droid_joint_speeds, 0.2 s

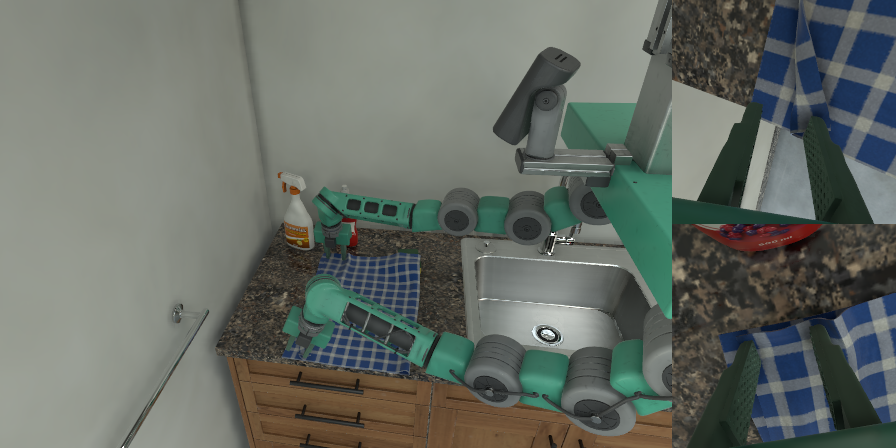R joints 11 54 18 17 134 107 -132, 657 -419 6, -2 -21 -98, -100 5 0, 42. L joints -19 32 30 38 152 92 -101, 679 1 17, 38 -11 -92, -92 3 -38, 36. Torso joints 316. Base. Camera 390 763 912, 18 -82 -54, -98 -19 -5

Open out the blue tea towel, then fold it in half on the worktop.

[0.00, 0.10, -0.10, -0.04, 0.02, -0.04, 0.03, 0.56, 0.03, 0.31, -0.21, -0.23, 0.08, -0.16, 0.04, 0.66, 0.000, 0.000, 0.000, 0.00]
